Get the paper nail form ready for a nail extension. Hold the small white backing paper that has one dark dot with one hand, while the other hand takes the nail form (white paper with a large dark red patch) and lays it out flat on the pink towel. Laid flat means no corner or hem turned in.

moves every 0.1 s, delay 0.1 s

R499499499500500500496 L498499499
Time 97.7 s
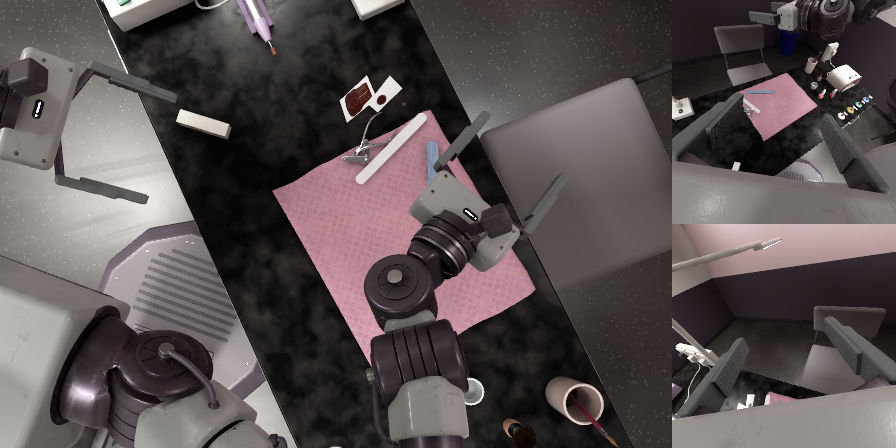C584 R554667291564524573576495435104e522622179 L450657288584550480474505404104e342623340

R496505502499499500500
R492514506498498501489
R486526512497497503500
R481538518495496504489
R478546522493495505500
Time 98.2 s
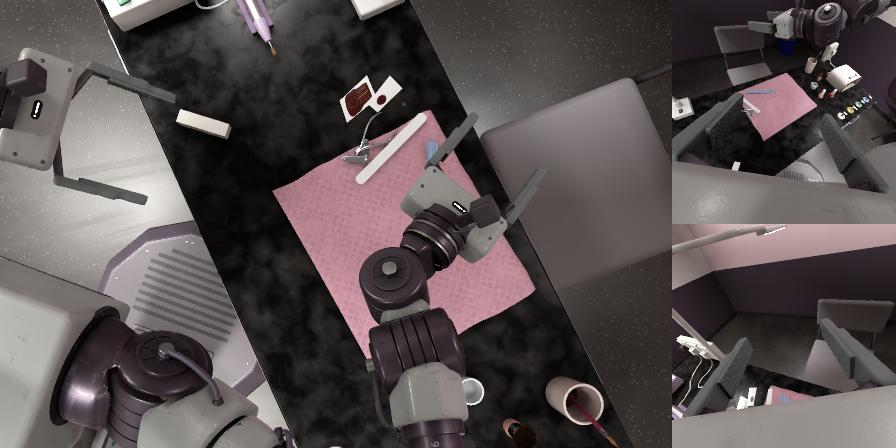C584 R551675295561528575578495438091e525626182 L450657288584550480474505404104e341623340

R476548523493494505488
R476548522494494505500
R476548521494494505488
R476547521493494505500
R475548521493494505488 L499500499
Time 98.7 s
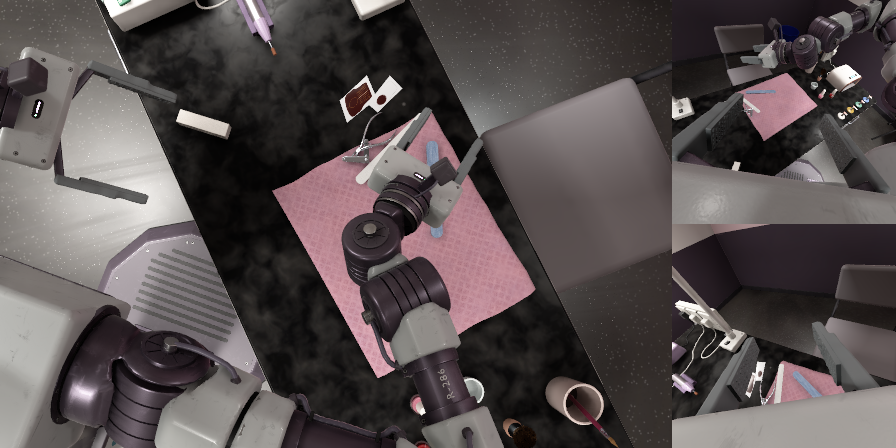C584 R539700307550542576585496447068e536648195 L450657288584550480474505404104e341623340

R476548522493494505500
R476548522493494505489
R476548521493494505500
R475548521493494505488
R477548523494494505500
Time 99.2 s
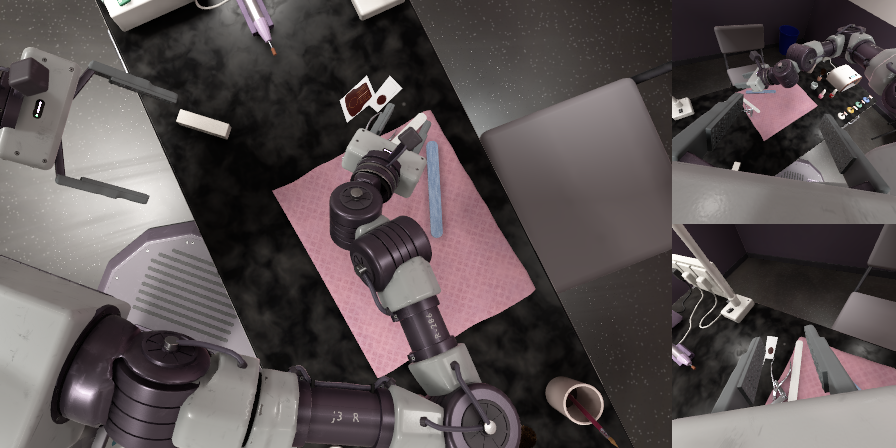C584 R528726319537556574590497457050e537675208 L450657288584550480474505404104e342623340

R481546525494494505494
R487544526494495504500
R495538529
R500531527499499501500
R504522522
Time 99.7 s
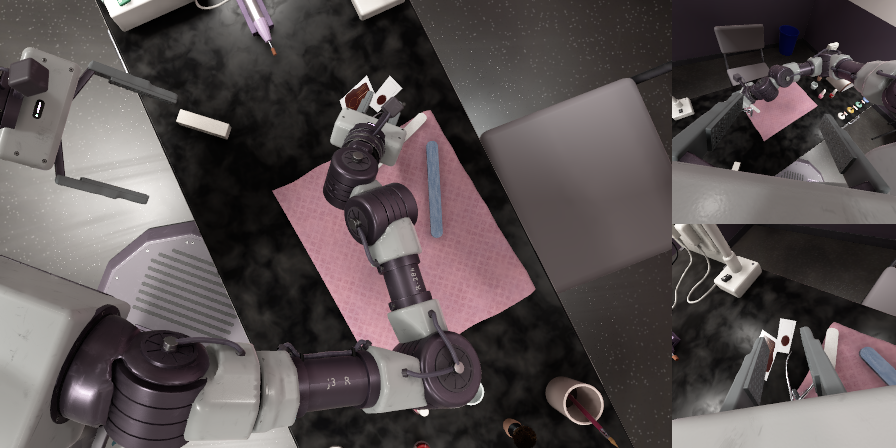C584 R521749333528564571593500464041e531696221 L450657288584550480474505404104e342623340

R504512514
R503504506
hold
hold
hold
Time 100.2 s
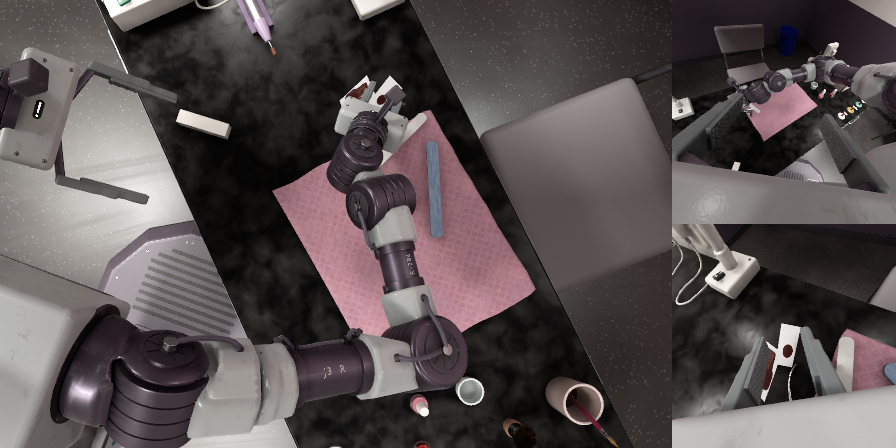C584 R523754338527564572593500464041e528701225 L450657288584550480474505404104e342623340

hold
hold
R498498499
R498497499
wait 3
R502506505500500500492
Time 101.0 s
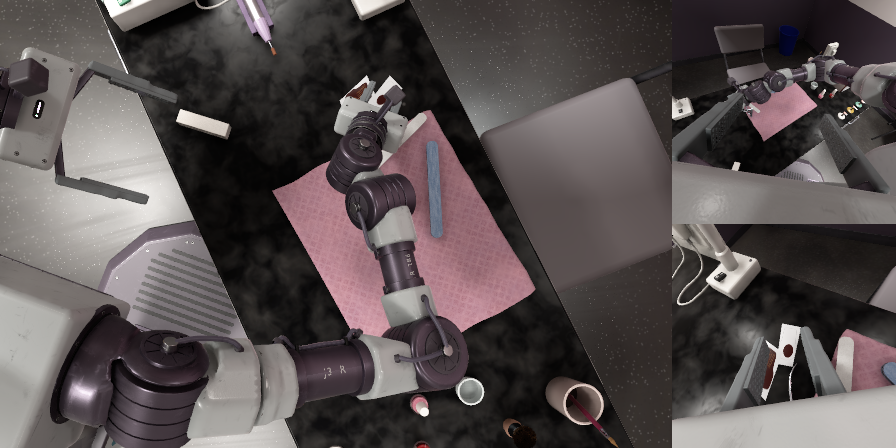C584 R522753338527564572593500464041e528701225 L450657288584550480474505404104e342623340

R504512511500500500483
R505516515
R506515515500500500488
R504513510
R501509504
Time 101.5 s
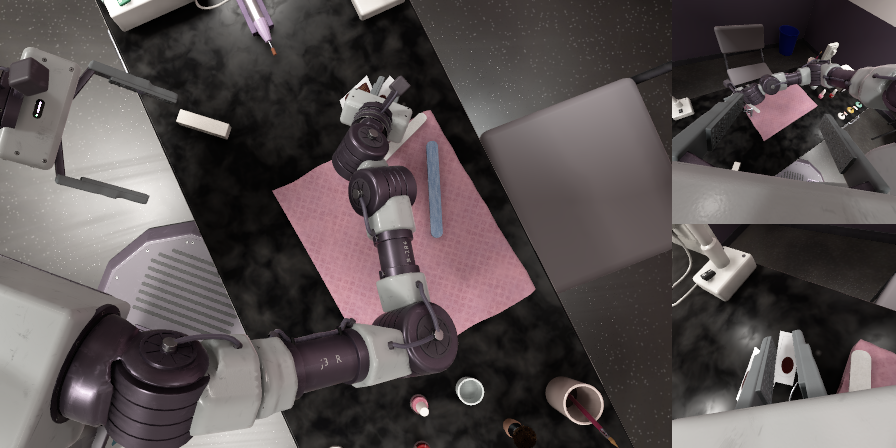C584 R525760344527564571593500464023e526705230 L450657288584550480474505404104e342623340

R499507501
R499506500
R499504499
hold
R499503499
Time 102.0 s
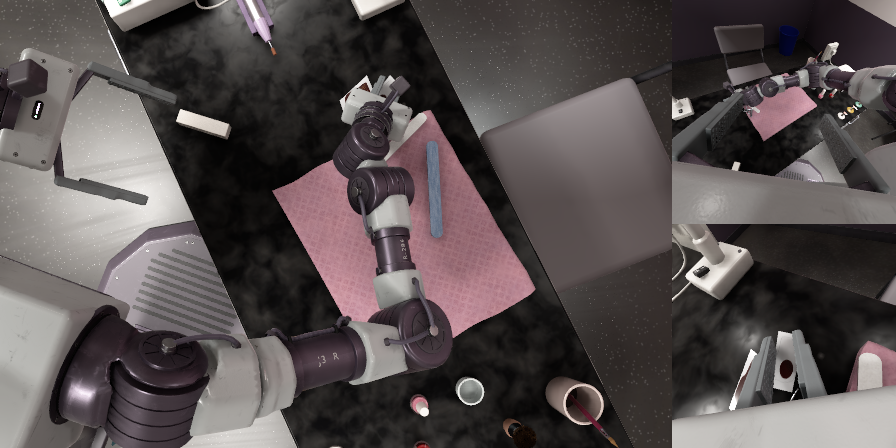C584 R526763345527564572593500464023e524706231 L450657288584550480474505404104e342623340

L499499500
hold
R502502502
R507502508
R512501512 L502504501500499500500
R512501514 L506511505500496500500
R509502511499500500494 L512522509499493501493
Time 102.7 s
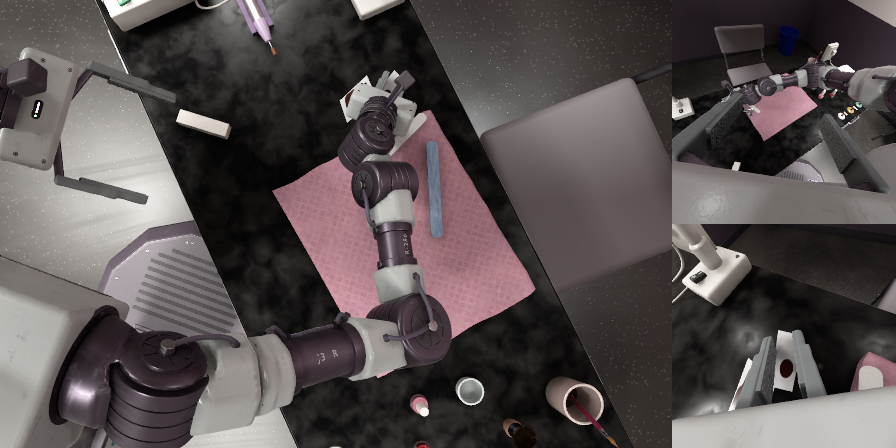C584 R528763348527564572593500464022e524706233 L450658288584550481475505403104e342623340

R505503505 L518532514499489502500
R502503501500500500490 L523540517499487502488
R500503500 L524543518499485502500
R500503500499500500494 L524544519499485502495
R499503500 L524544519499485502500e542520500
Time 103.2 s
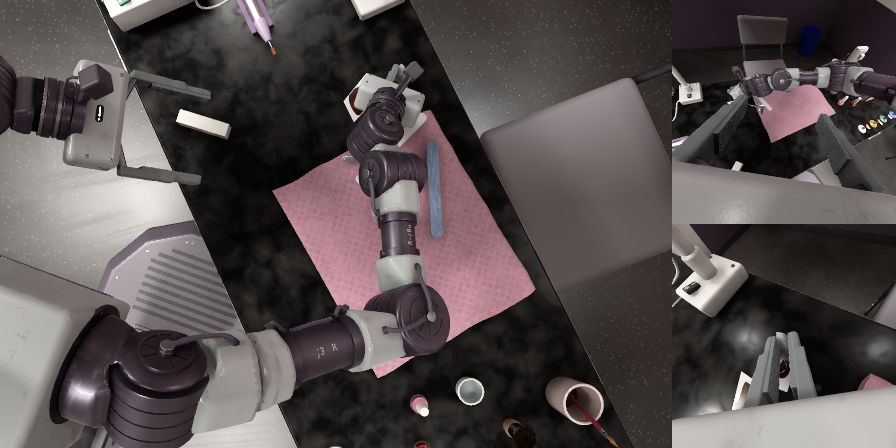C584 R531763352527564572593500464012e524706236 L460675296585553496493503400092e358630343

R499503501499500500495 L524545520499485503494
R499503501 L523544520499485503500
L523544519499485502494
R499503500 L523544519499484502500
R499503499 L523544519499484502494
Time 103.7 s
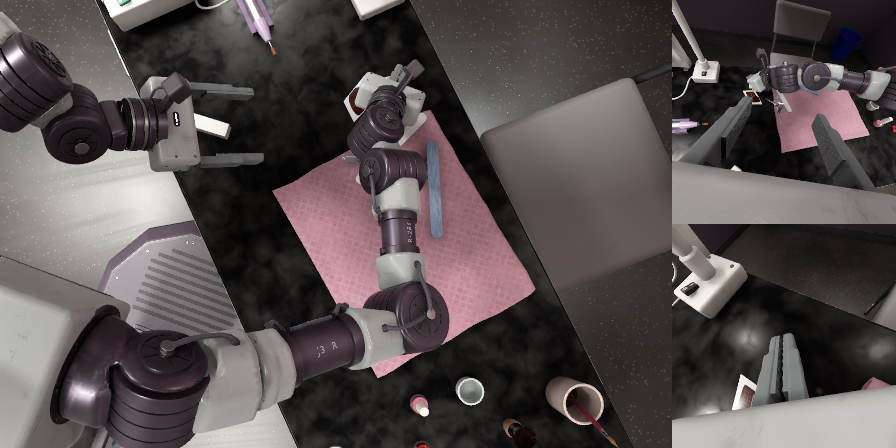C584 R531763352527564572593500464002e523707237 L473698306581557516519500402078e379642342

L522544519499485502500
R499498498 L522545520499485502494
R500489497 L522545520499485502500e528530485
R503477495 L522544519499485502494
R505470491 L521543518499485502500
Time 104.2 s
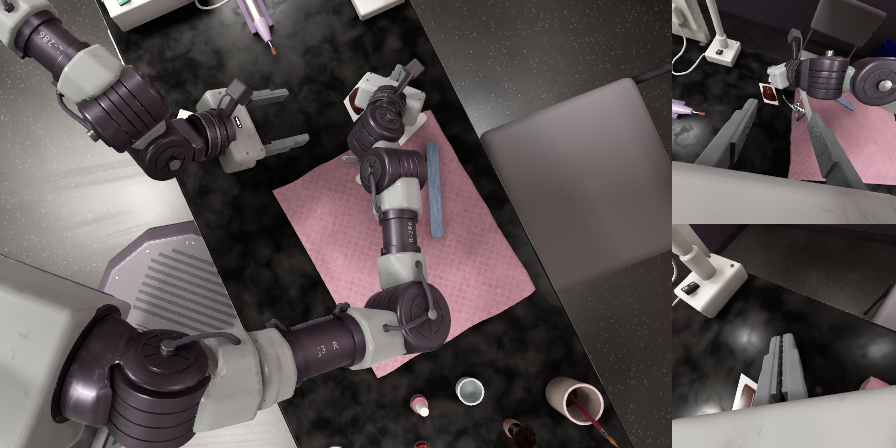C584 R531762352527565571593500464002e524706237 L486722316571560535545500410067e395658336

R511472484 L521541518499485502494
R519479477 L522540520499485502500
R521487475 L523538521499488502500
R518492478 L524535521499493501500
R511495486 L522527519e510516487
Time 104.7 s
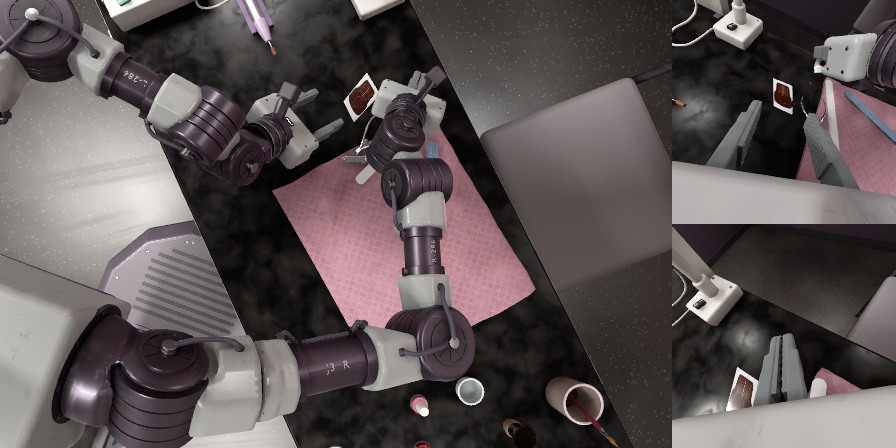C584 R539751343527564571593500464002e530697229 L498744326558564550565500424056e408672325

L517519516e504517491
L510512511e501514494
L504505506
L501500501
hold
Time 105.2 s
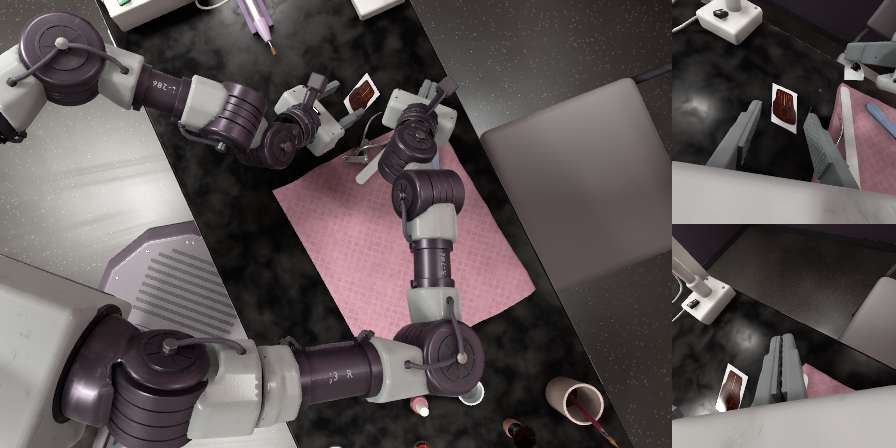C584 R542750340527565571593500464002e532695225 L506753334556565551567500426056e411679321

hold
hold
hold
L498498500
L497497500
hold
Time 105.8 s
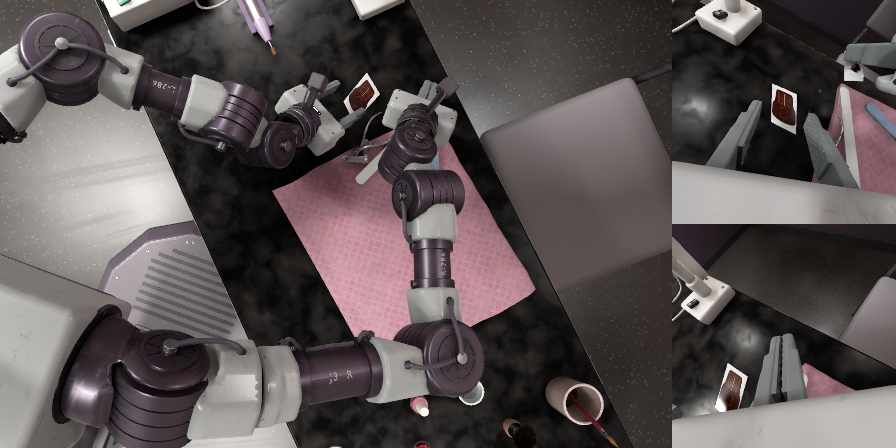C584 R542750340527565571593500464002e532695225 L506753334557564551567500426056e411679321

hold
L499499499
hold
L500500500
L506501504
L513503508500499499500e509508489
L516508510e509515486
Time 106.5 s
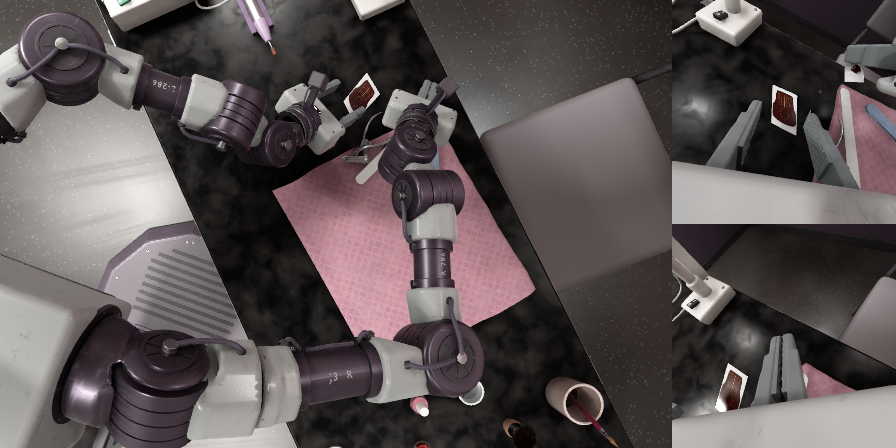C584 R542750340527565571593500464002e532695225 L507753335557564551567500426056e411679321

L515512510e508519484
L510513508e506518485
L505513504e504514488
L501511502e503512491
L500509500e502511492
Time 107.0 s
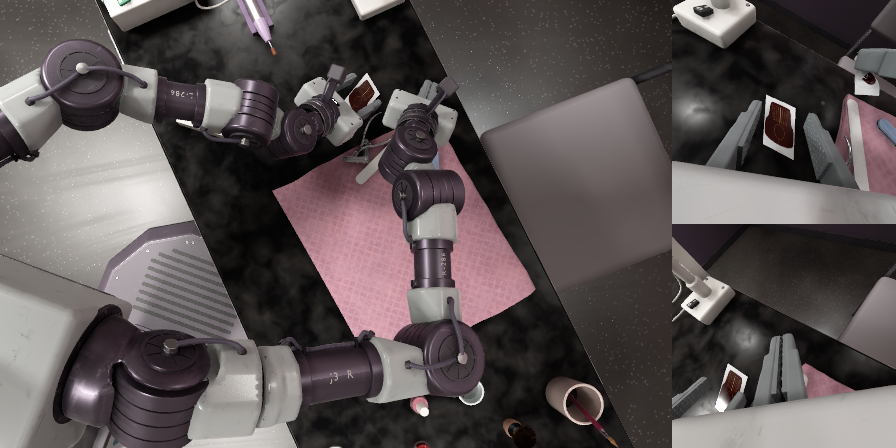C584 R542750340527565571593500464002e532695225 L514759339556564552568500426056e414686314

L499506499e500509494
L498503499500500500494e500507496
L498502499e501505496
L499503499500500500488
hold
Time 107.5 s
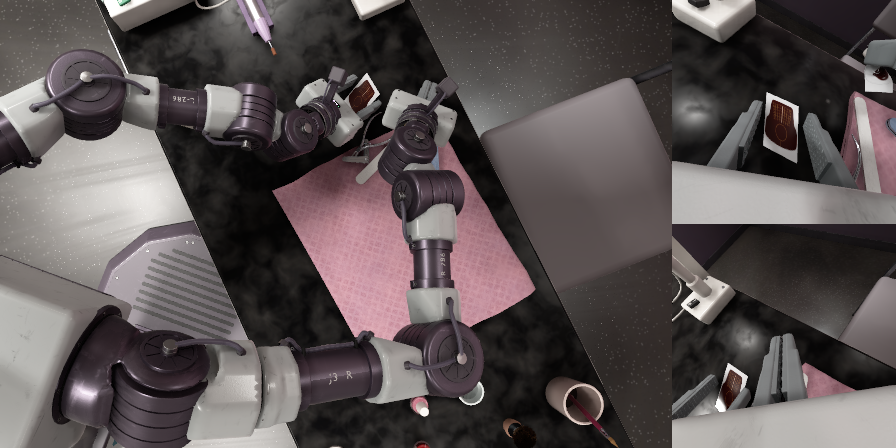C584 R542750340527565571593500464002e532695225 L514762340557564552568500426053e414690313

L500502499500500500492
L500502500
hold
L499502502
hold
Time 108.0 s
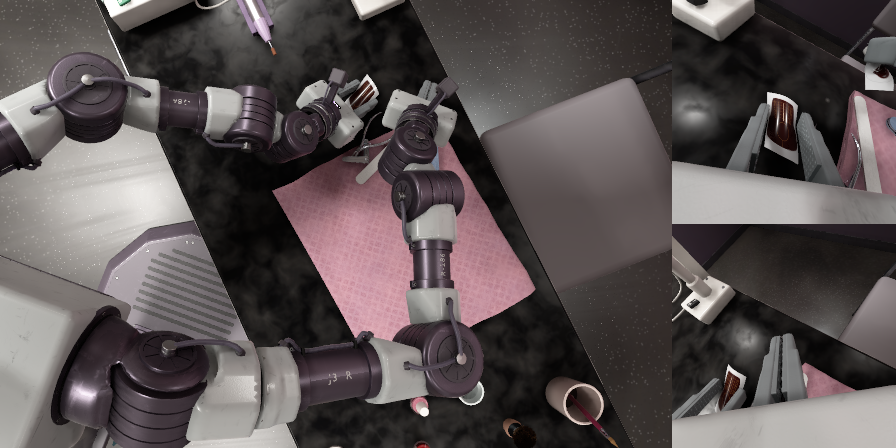C584 R542750340527565571593500464002e532695225 L514763339557564552568500426037e414690312

hold
L499500501
L499490501
L499479501
L499472500500500500500
L498475500
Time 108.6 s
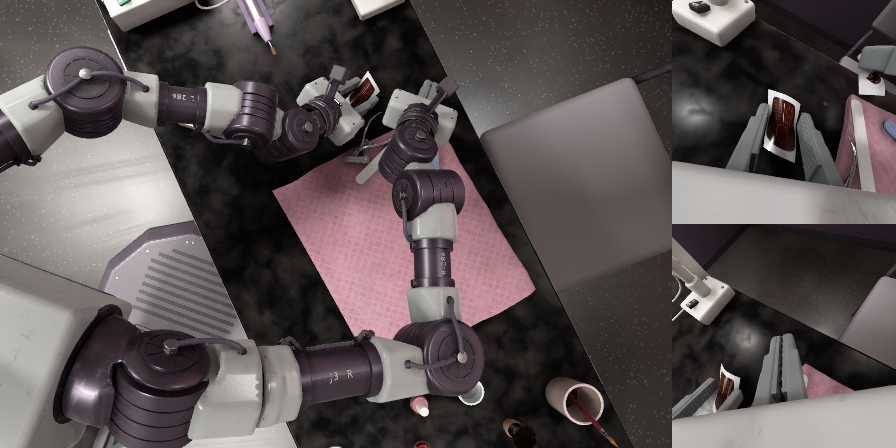C584 R542750340527565571593500464002e532695226 L515759340557564552568500426038e414688314

L499483500
L499493499
hold
hold
hold
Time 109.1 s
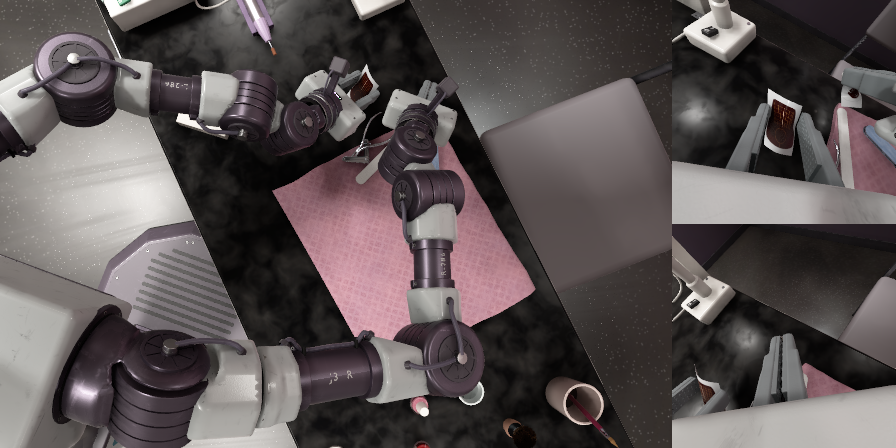C584 R542750340527565571593500464002e532695225 L515752340556564552568500426038e413685316

hold
L497490492500502500500
L496480482500505500500
L494475469500509500500
L491478458499512500500
L490485449499515500500
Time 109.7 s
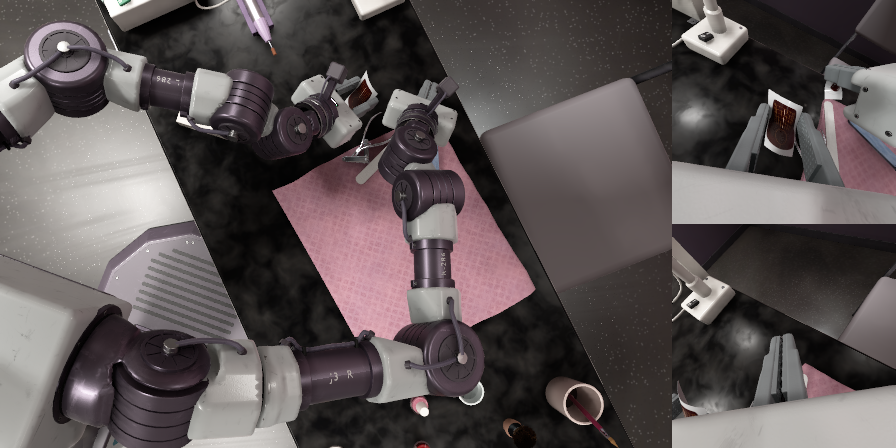C584 R542750340527565571593500464002e532695225 L513747333560564548563500422038e411683320

L489494446500517500500
L488500444500518500500
L488501443500517500500
L487501444500517500500
L488501444500517500500
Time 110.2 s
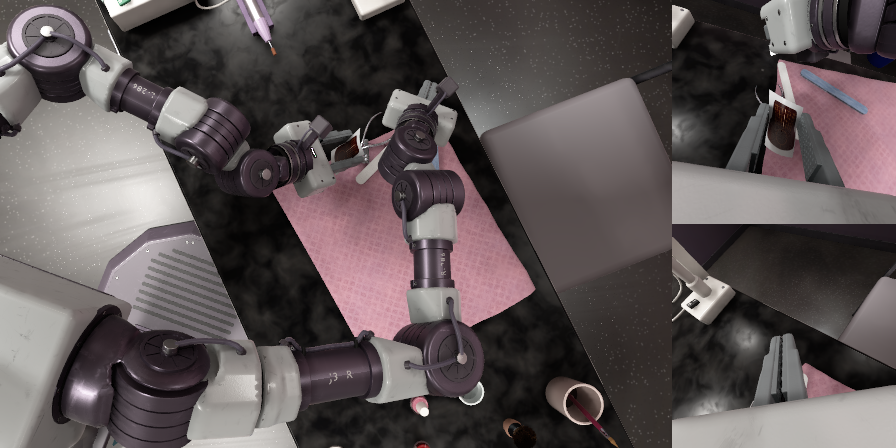C584 R542750340527565571593500464002e532695225 L508743306571564529538500407038e407682324

L488503447500517500500
L490506453499516500500
L493512466499510500500
L496519477
L499522487500501500500
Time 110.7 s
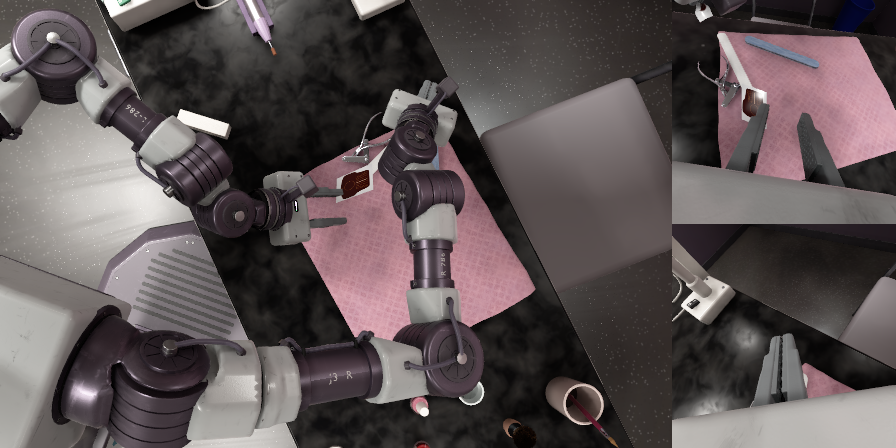C584 R542750340527565571593500464002e532695225 L504746281576564509512500401038e407683323

L502521494e500517492
L504518498e497521492
L504515500e498517493
L504512500e499512494
L502510500e499510494
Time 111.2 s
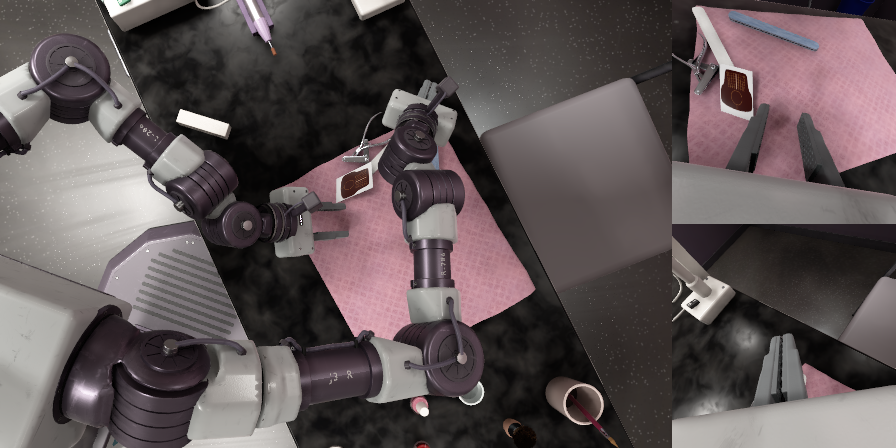C584 R542750340527565571593500464002e532695225 L505757278576564509511500401038e407692319

Le499507496
L499501500
hold
hold
hold
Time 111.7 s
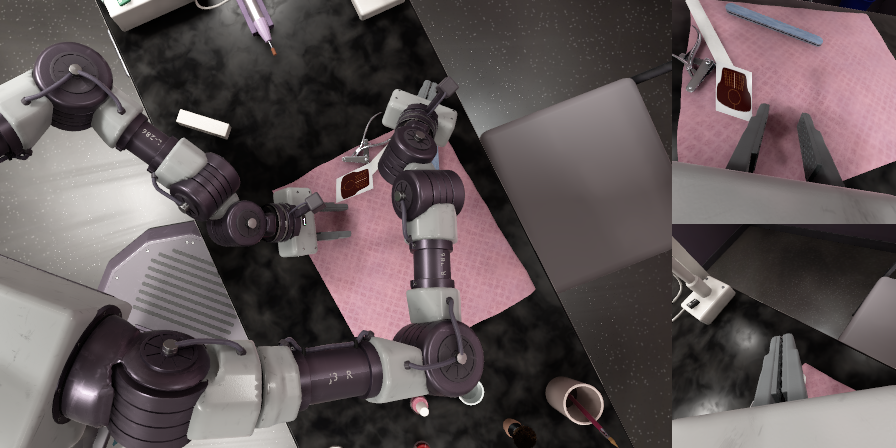C584 R542750340527565571593500464002e532695225 L506760278576564509511500401038e407694317

L498490502500500500503
L498482505500499500508
L498481512500495500500
L497487519500491500508
L496491525500488500500
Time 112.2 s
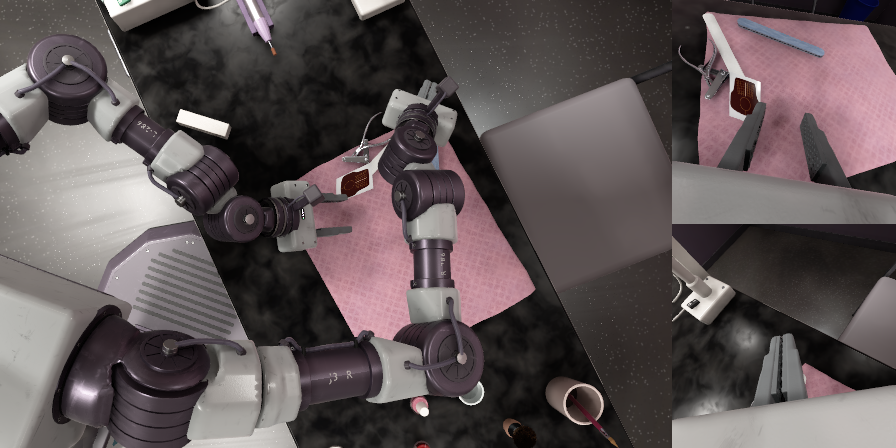C584 R542750340527565571593500464002e532695225 L506754282575565512516500401047e406693319

L496495528500487500506
L496498524501489500500
L497499517501492500500
L498498508
hold
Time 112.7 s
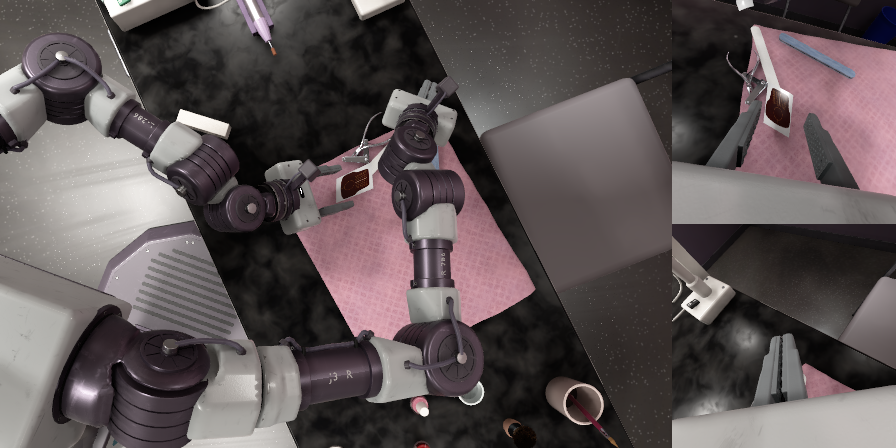C584 R542750340527565571593500464002e532695225 L504752293572565526533500406056e404694320

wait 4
L500499499
hold
hold
hold
L505504501
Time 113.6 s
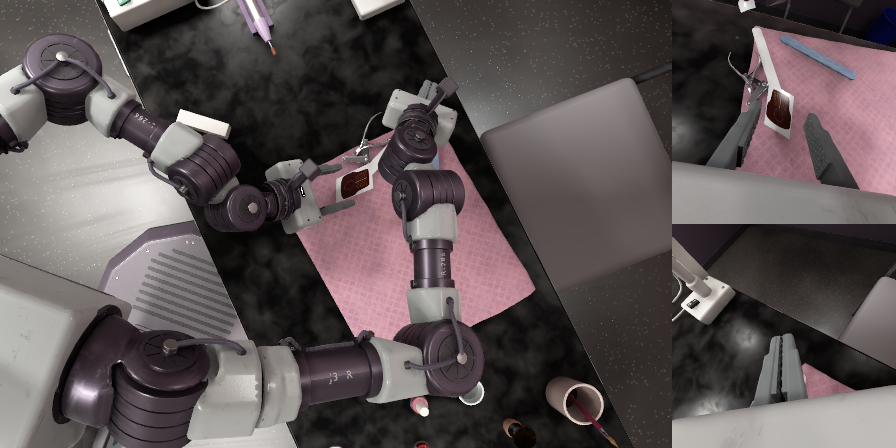C584 R542750340527565571593500464002e532695225 L505752293572565526533500406056e404694320

L511510503
L513513504
L510512504
L505510502
L502508501
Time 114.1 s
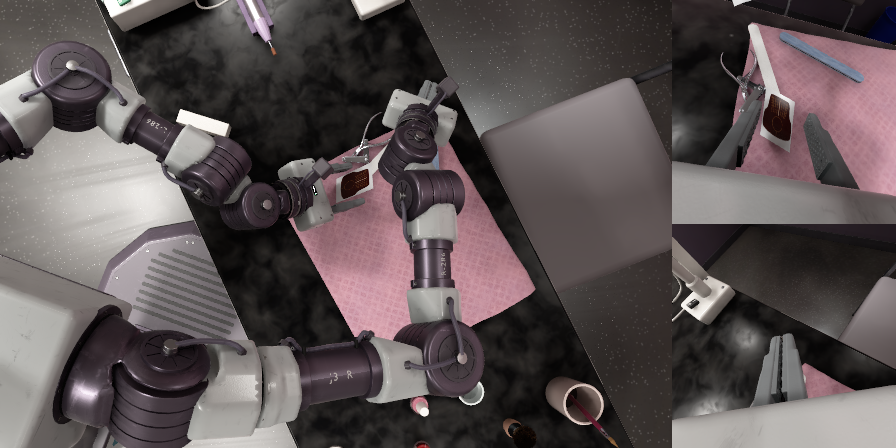C584 R542750340527565571593500464002e532695225 L510757295572565526533500406056e407694317

L500505499
L499503499500500499494
hold
L499501500500499500490
L500500500
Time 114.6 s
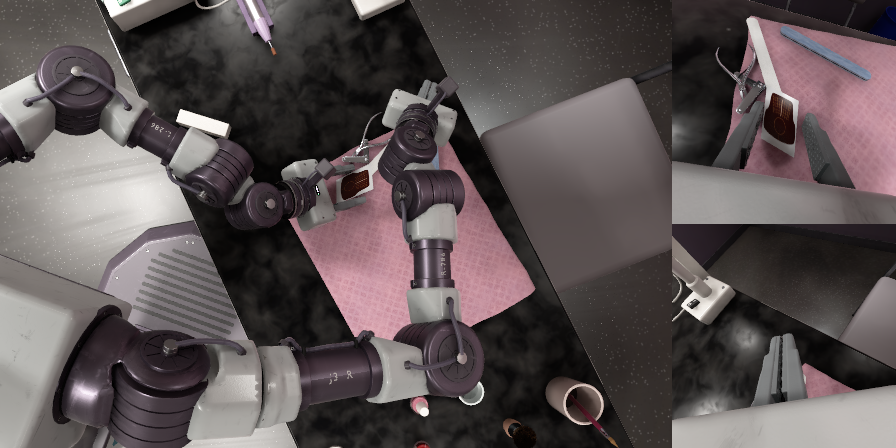C584 R542750340527565571593500464002e532695225 L510760295572564526533500406050e408695316

L500500500500500500490
hold
L499500500
hold
hold
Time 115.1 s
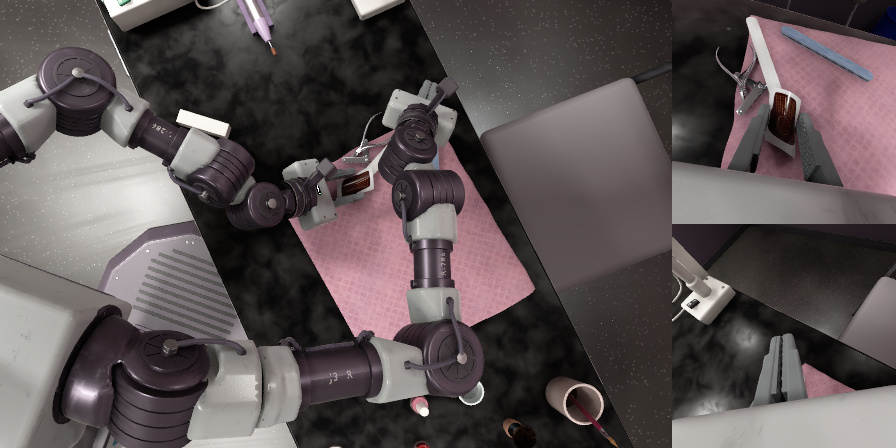C584 R542750340527565571593500464002e532695225 L511761296572564526534500406036e408695316

hold
L499498500
L498490499
L496483499
L496479498
L496481498
L497487499
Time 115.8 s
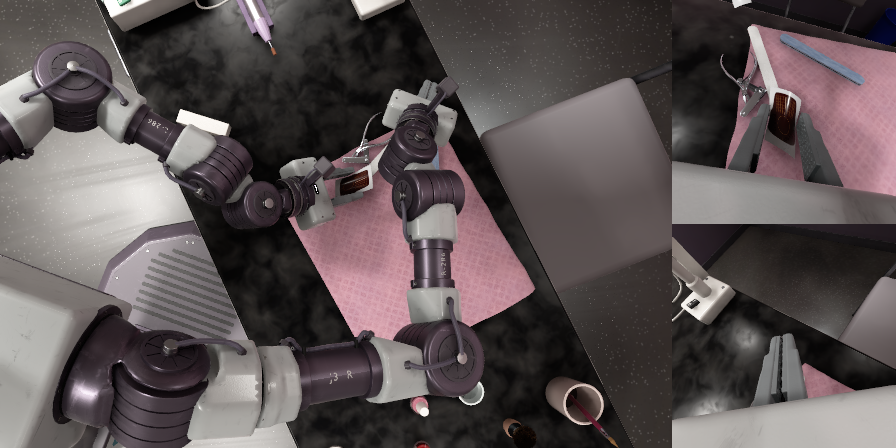C584 R542750340527565571593500464002e532695225 L510755295572564526534500406036e407694317

hold
hold
hold
L498500491500503500500
L496500481500507500500
L494500473500510500500
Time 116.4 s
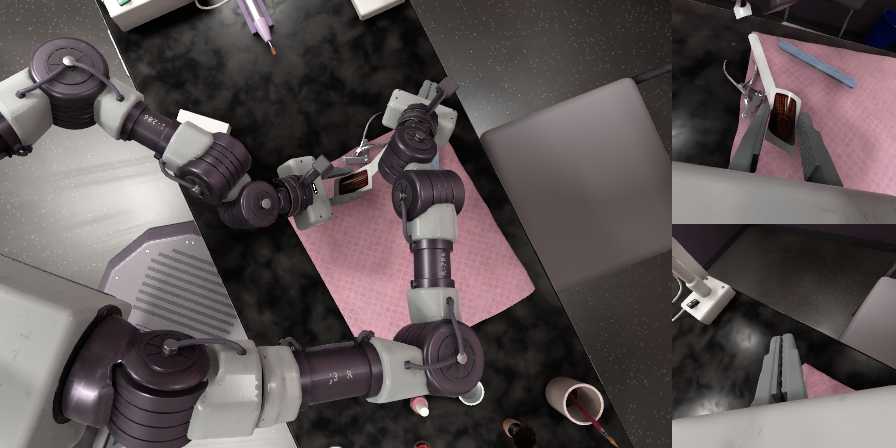C584 R542750340527565571593500464002e532695225 L509753294572564525533500405036e407693318

L493500471500512500500
L493502472500512500500
L494505476500511500500
L496510483500507500500
L497513490
